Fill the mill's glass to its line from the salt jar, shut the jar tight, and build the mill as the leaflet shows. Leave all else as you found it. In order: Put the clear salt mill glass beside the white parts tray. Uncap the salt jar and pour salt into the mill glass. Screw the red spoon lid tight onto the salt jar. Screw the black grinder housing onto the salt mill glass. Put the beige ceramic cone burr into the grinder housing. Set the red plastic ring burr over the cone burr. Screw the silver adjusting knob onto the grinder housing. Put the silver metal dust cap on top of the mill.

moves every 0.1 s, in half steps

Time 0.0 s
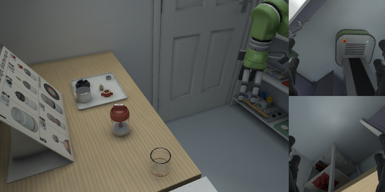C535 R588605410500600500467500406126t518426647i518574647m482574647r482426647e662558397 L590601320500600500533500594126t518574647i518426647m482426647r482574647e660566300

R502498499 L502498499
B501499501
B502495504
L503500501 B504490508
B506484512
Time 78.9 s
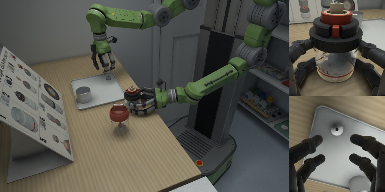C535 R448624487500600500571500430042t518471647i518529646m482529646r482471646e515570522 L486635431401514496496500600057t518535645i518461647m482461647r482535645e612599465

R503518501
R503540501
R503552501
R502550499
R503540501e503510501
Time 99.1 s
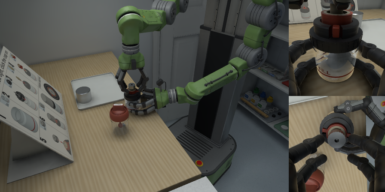C535 R487613426500600499594500534036t519474646i518526647m482526646r482474646e519560496 L485635431401514496496500600057t518535645i518461647m482461647r482535645e612599465

R514500513500382500500
R513498516498382501500
R510498518498382501500
R506498519500380500500e506506515
R501500519500382500500e503514512
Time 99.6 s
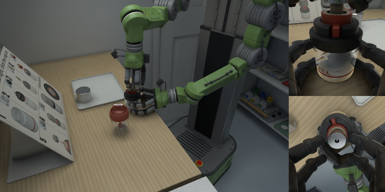C535 R489613430500600499513501599036t519474646i518526647m482526646r482474646e522559500 L485635431401514496496500600057t518535645i518461647m482461647r482535645e612599465

R499500518500382500500e501512513
R494498518498382501500e500504511
R492500516500382500500e499506509
R488500514501380502500e495500504
R485500511501388502500e494502502
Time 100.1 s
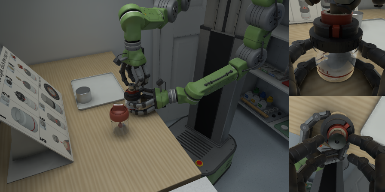C535 R488613434501600499418501558036t519474646i518526647m482526646r482474646e522560503 L485635431401514496496500600057t518535645i518461647m482461647r482535645e613600465

R490500508500430500500
R497498503500474500500
R503498501
R503498501500500500500
hold
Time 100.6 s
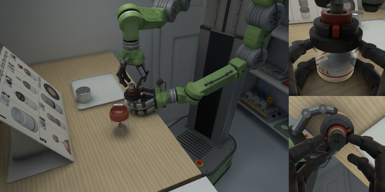C535 R486613435501600500404501529036t519474646i518526647m482526646r482474646e521560503 L485635431401514496496500600057t518535645i518461647m482461647r482535645e613600465

R501500502500498500500t499502500i500496499m500498500r500502500
R499500503500488500500t499507500i500491499m500492500r500508500
R497498503500480500500t500511501i500489500m500489500r500511500
R499498503498484501500t500501500i500497499m500496499r500504499
Rt500510496i500483494m500484494r500516494
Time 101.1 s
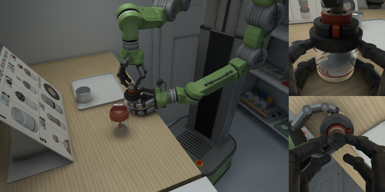C535 R486613435501600499402501519024t518480647i518520647m482517646r482483646e521560503 L485635431401514496496500600057t518535645i518461647m482461647r482535645e613600465

Rt500521490i500468484m500472485r500528485
R502498499500508500500t500527486i500461477m500465479r500535479
R507498497500546500500m500476485r500524485
R513498495500586500500t500529485i500460476m500474484r500526484
R514496492499608498500
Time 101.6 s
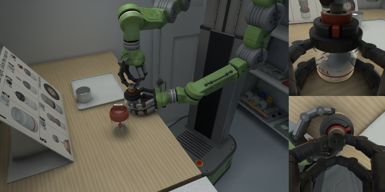C535 R487614434500600499413501549019t518482645i518517646m482505641r482495641e522562503 L485635431401514496496500600057t518535645i518461647m482461647r482535645e613600465

R513496490499612498500i500459476
R510498487500612500500
R507498486500612500500
R505498485500612500500
R502498484500612500500
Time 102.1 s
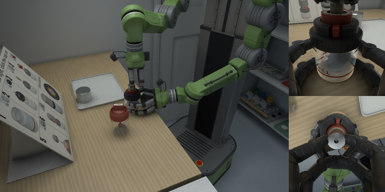C535 R489614431500600499497501600019t518482645i518517646m482505641r482495641e521567500 L485635431401514496496500600057t518535645i518461647m482461647r482535645e613600465

R497496484500612500500
R494498485500612500500
R490498487500612500500
R487496490500612500500
R484496494500612500500t500527486i500460476m500475484r500525484
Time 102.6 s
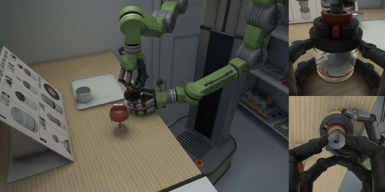C535 R487614427500600500584500554019t518482645i518517646m482505641r482495641e519571495 L485635431401514496496500600057t518535645i518461647m482461647r482535645e613600465

R483498496500612500500
R485498500500612500500
R484498504500612500500
R485498506500612500500
R485498511500612500500e490504498
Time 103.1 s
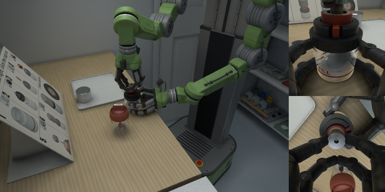C535 R483614426500600500590500456019t518482645i518517646m482505641r482495641e516574492 L485635431401514496496500600057t518535645i518461647m482461647r482535645e613600465

R488498514502612499500e493498503
R491498515502612499500e496496506
R494498518500612500500e497498508
R497498519500612500500e501496513 Le497500499
R500498520500612500500e501498513
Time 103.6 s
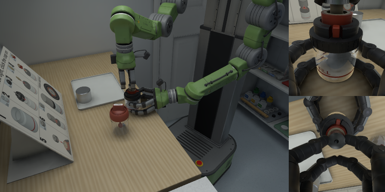C535 R481614430500600500509500400019t518482645i518517646m482505641r482495641e516574495 L485635431401514496496500600057t518535645i518461647m482461647r482535645e612599465

R503498518500612500500e504496516 Le500502500
R507498517500612500500e505500513
R511498515499612498500e505502511
R514498513499612498500e506508508
R514498512502604499500e505510507
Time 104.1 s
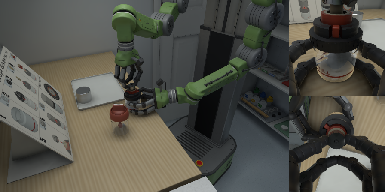C535 R482614434501600499419500441019t518482645i518517646m482505641r482495641e518575499 L485635431401514496496500600057t518535645i518461647m482461647r482535645e612599465

R509498507502566499500
R505498502500526500500
hold
hold
hold
R501496502499498498500t501521491i500468484m500481489r500519489
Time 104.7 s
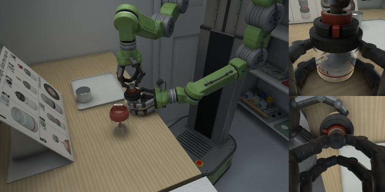C535 R484614435501600500405500468019t518482645i518517646m482505641r482495641e518576499 L485635431401514496496500600057t518535645i518461647m482461647r482535645e613600465

Rt500507498i500488496m500493497r500507497
R501496502500498500500t500499500i500501500m500501500r500499500
R500496500500490500500
R495498498500450500500t500499500i500501500m500501500r500499500
R489498494498408501500t500498500i500501500m500501500r500499500
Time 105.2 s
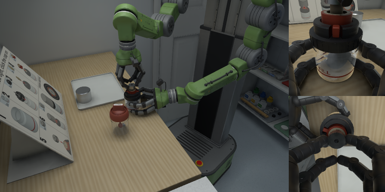C535 R483613434501600500412501453025t518480646i518520647m482507642r482493642e518575499 L485635431401514496496500600057t518535645i518461647m482461647r482535645e613600465

R489500489498386501500t500494500i500505500m500508501r500492501
R490500487500382500500t500493500i500506500m500514503r500486503
R494500485500380500500t500496501m500515504r500485504
R497498484498382501500i500502500m500511503r500489503e498472490 Le501500502
R502498484498382501500t500501500m500506502r500493502e501474491
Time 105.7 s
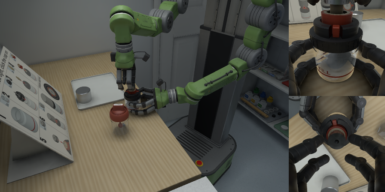C535 R481614431501600501499501400037t518473647i518526647m482522646r482478646e516569496 L485635431401514496496500600057t518535645i518461647m482461647r482535645e613600465

R506498484498382501500m500504501e501476493 Le497500499
R509498485498382501500
R512500486498380501500
R515498489498380501500r500499500
R517498493498382501500
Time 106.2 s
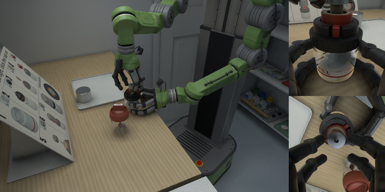C535 R483614427500600500588500453036t518474646i518526647m482526647r482474647e517564494 L485635431401514496496500600057t518535645i518461647m482461647r482535645e613600465

R519500499498382501500
R519500503498382501500
R518500506500382500500e511478511 Le500502500
R516498508501382502500
R516498513498382501500
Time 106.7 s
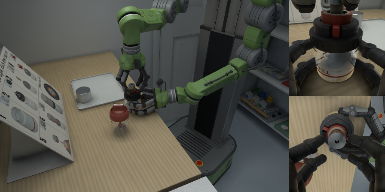C535 R487614427500600500583500556036t518474646i518526647m482526647r482474647e520559496 L485635431401514496496500600057t518535645i518461647m482461647r482535645e613600465

R513498516498382501500
R508500518500380500500e507498517
R506500519500380500500e505506513
R501500519500382500500e504512514
R497498519498382501500e501514513
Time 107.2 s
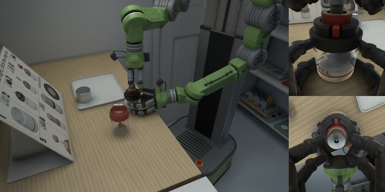C535 R489614431500600499489501599036t518474646i518526647m482526647r482474647e522559501 L485635431401514496496500600057t518535645i518461647m482461647r482535645e613600465

R493500518498382501500e500512511 Le498496501
R492498516500388500500e499506507
R496500510501428502500
hold
R500498500500496500500
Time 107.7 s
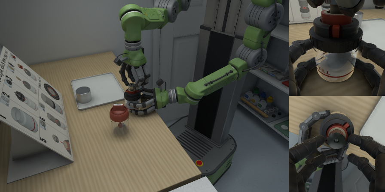C535 R488614434500600499424501565036t518474646i518526647m482526647r482474647e522561503 L486635431401514496496500600057t518535645i518461647m482461647r482535645e613600465

R500498500
hold
hold
hold
R499498503500488500500t500505500i500494500m500494500r500506500
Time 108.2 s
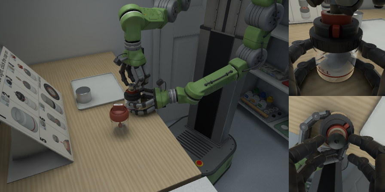C535 R488614434501600499423501564036t518474646i518526647m482526647r482474647e522561503 L486635431401514496496500600057t518535645i518461647m482461647r482535645e613600465

R498498505500478500500t500510500i500489500m500489500r500511500
R499498503500484500500t500502500i500496499m500496499r500504499
Rt500512496i500482494m500482494r500518494
Rt500522490i500469484m500470485r500530485
R503498501500506500500t500529485i500460476m500463478r500537478
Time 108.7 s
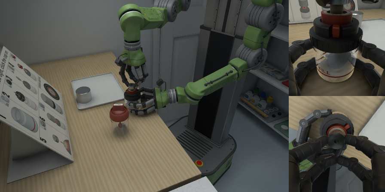C535 R488614434501600499418501557020t518482646i518518646m482505641r482495641e522560503 L485635431401514496496500600057t518535645i518461647m482461647r482535645e613600465

R506498498500542500500m500475485r500525485
R510498492500582500500t500529485i500459476m500475484r500525484
R511498489500604500500
R508498488500606500500
R505498485500606500500
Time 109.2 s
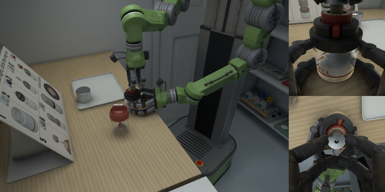C535 R489614431501600499482501598019t518482645i518518646m482505641r482495641e522564501 L485635431401514496496500600057t518535645i518461647m482461647r482535645e613600465

R502498484500606500500
R498498486500606500500
R495498487500606500500
R493498488500606500500
R491498489500606500500
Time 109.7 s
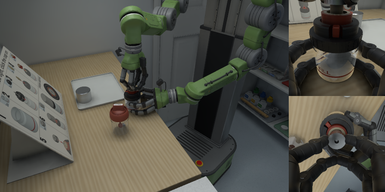C535 R488614427500600500571500570019t518483645i518518646m482505641r482495641e520568496 L485635431401514496496500600057t518535645i518461647m482461647r482535645e613600465

R488498492500606500500
R485498495500606500500
R486498497500606500500
R487498499502600499500
R492498501500564500500
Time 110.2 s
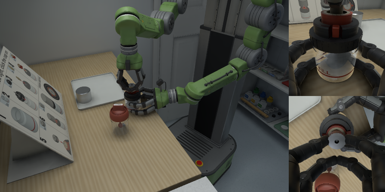C535 R484614426500600500599500486019t517483645i518518646m482505641r482495641e517571493 L485635431401514496496500600057t518535645i518461647m482461647r482535645e613600465

R496498502500524500500
R501498502
hold
Rt501528486i499459476r500525485
Rt501521490i499468484m500481489r500519489
R501496502500500500500t500508497i500488496m500493497r500507497
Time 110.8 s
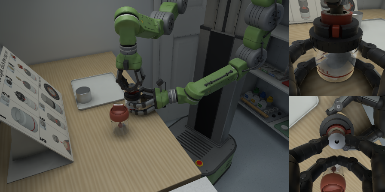C535 R484614426500600500598500482020t517483645i518518646m482505641r482495641e517571493 L485635431401514496496500600057t518535645i518461647m482461647r482535645e613600465

R501496502500498500500t500499500i500501500m500501500r500499500
Rt500499500
R503498501500492500500t500499500i500501500m500501500r500499500
R509498501500454500500t500498500i500501500m500501500r500498500
R516500502498410501500t500494500i500505500m500508501r500492501
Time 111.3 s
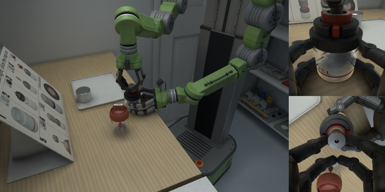C535 R485613426500600500600500497025t517480646i518521646m482507642r482492642e517571493 L485635431401514496496500600057t518535645i518461647m482461647r482535645e613600465

R518500506498390501500t501492500i500506500m500514503r500487503
R516502508500394500500t501495501m500515504r500486504
R509500507500432500500t501499500i500502500m500511503r500489503
R504500505500474500500t501501500m500507502r500493502
R501498502
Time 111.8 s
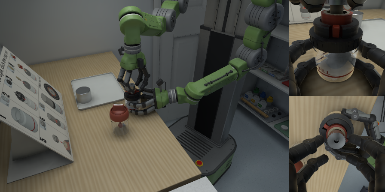C535 R488614427500600500578500563037t518473646i518526647m482524646r482476646e520569495 L485635431401514496496500600057t518535645i518461647m482461647r482535645e613600465

hold
R501498502500498500500t500502500i500497500m500498500r500502500
R503498503500488500500t500507500i500492500m500492500r500508500
R503498503500480500500t500511500i500489500m500489500r500511500
R503498503500484500500t500502500i500496499m500497499r500503499
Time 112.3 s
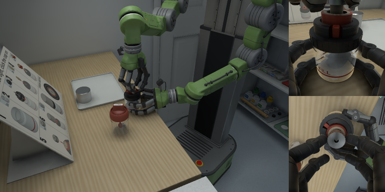C535 R488614427500600500573500569025t519480646i518520647m482519646r482481646e520568496 L485635431401514496496500600057t518535645i518461647m482461647r482535645e613600465

R501500502t500510496i500483493m500484494r500516494
R501500502t500521490i500468484m500471485r500529485
R500498500498504501500t500528486i500461477m500465479r500535479
R497498499498518501500m500476484r500524484
R495498498500534500500t500529486i500460477m500474484r500526484
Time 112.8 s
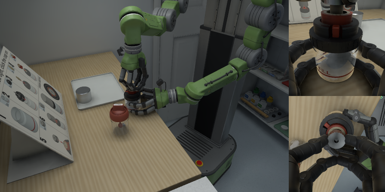C535 R488614427500600499574500567020t518482645i518518645m482505641r482495641e520569496 L485635431401514496496500600057t518535645i518461647m482461647r482535645e613600465

R495498498500544500500
R497498497500546500500r500525484
R497498497500544500500
R494498496500546500500t500526486i500460477m500475484r500525484
R495498498500546500500t500526487i500461478m500476485r500524485
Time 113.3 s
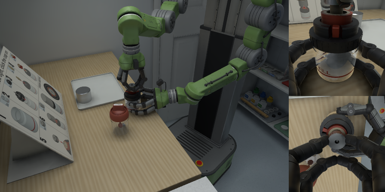C535 R486614426500600500594500533019t518483645i518518646m482505641r482495641e519570494 L485635431401514496496500600057t518535645i518461647m482461647r482535645e613600465

R496498500500544500500
R494498500500544500500
R494498500500546500500t502525488i500462479m500477486r500523486
R494498500500546500500
R494498500500540500500
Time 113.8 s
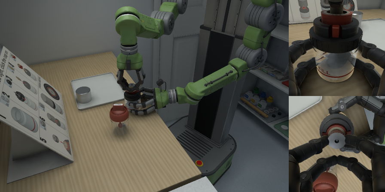C535 R485614426500600500600500493020t518483645i518518646m482505641r482495641e517572493 L486635431401514497496500600057t518535645i518461647m482461647r482535645e613600465

R498498501500514500500
R503498501500488500500i499463480m500478487
R504498500500484500500t501525488i499463480r500522487
R503498501i499463480
Ri499463480
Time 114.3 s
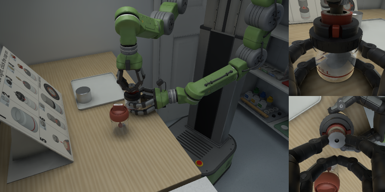C535 R485614426500600500600500493020t518483646i518518646m482505641r482495641e517571493 L485635431401514496496500600057t518535645i518461647m482461647r482535645e612600465

hold
Rt500519492i499471487m500483491r500517491
Rt500507498i500489497m500494498r500506498
R501496502t500499500i500501500m500501500r500499500
Rt500499500
Rt500499499i500501499m500501499r500499499
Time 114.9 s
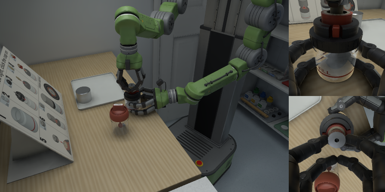C535 R485613426500600500600500493024t518480646i518520646m482507642r482493642e517571493 L485635431401514496496500600057t518535645i518461647m482461647r482535645e613600465

Rt500498500i500501500m500502500r500498500
Rt500495500i500505500m500508501r500492501
Rt500488500i500513500m500518503r500481503
Rt500484501i500516501m500524504r500475504
Rt500482500i500518500m500526503r500474503
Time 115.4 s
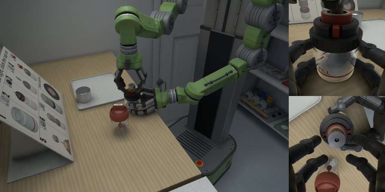C535 R485613426500600500600500493053t518466647i518534647m482527646r482472646e517571493 L485635431401514496496500600057t518535645i518461647m482461647r482535645e613600465

Ri500512500m500519501r500481501
Rt500494500
Ri500502500m500506500r500495500
hold
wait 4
R501498502
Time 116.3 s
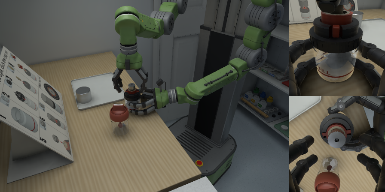C535 R485613426500600500600500493070t518457647i518543647m482543646r482458646e517571493 L485635431401514496496500600057t518535645i518461647m482461647r482535645e613600465

R501490502
R499480503
R486470508500498500500
R467466514500496500500
R434472524500492500500
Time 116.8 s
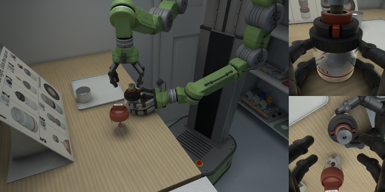C535 R480607428500600500600500495070t518457647i518543647m482543646r482458646e516568493 L485635431401514496496500600057t518535645i518461647m482461647r482535645e613600465

R406482533501488502500
R389494540501486502500
R387506541500484500500
R391520540500482500500
R393532539501482502500
